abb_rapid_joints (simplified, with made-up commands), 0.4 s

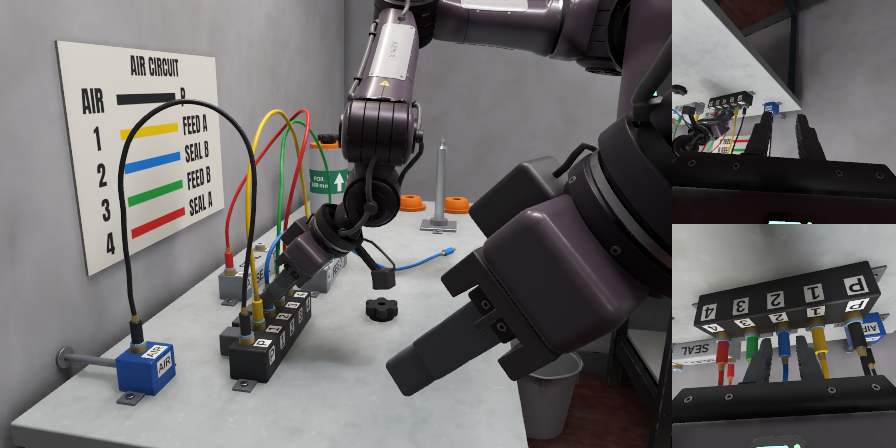R joints 100 18 -126 99 -69 -37 -160, 567 -152 78, 61 -30 -73, 44 90 0, 27. L joints 111 97 -111 125 -49 12 -106, 460 276 214, 47 -51 -72, 74 67 1, 27. Torso joints 745. Base. Camera 532 527 356, -7 -96 -26, -100 8 -1
T_ROB_R: MoveAbsJ [99.5,17.5,-125.9,98.6,-69.3,-37.0,-160.3], v10, fine, tool0;
T_ROB_R: g_MoveTo 27.3;
T_ROB_L: MoveAbsJ [111.4,97.5,-110.7,125.4,-49.4,11.5,-105.7], v10, fine, tool0;
T_ROB_L: g_MoveTo 27.4;
Set_torso [744.5];
Set_base [0.0,0.0,0.0];

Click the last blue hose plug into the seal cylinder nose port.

T_ROB_R: MoveAbsJ [103.1,21.2,-124.2,105.4,-70.5,-36.0,-159.4], v80, fine, tool0;
T_ROB_L: MoveAbsJ [111.5,97.5,-110.7,125.5,-49.5,11.5,-105.6], v10, fine, tool0;
Set_base [0.1,0.0,0.0];
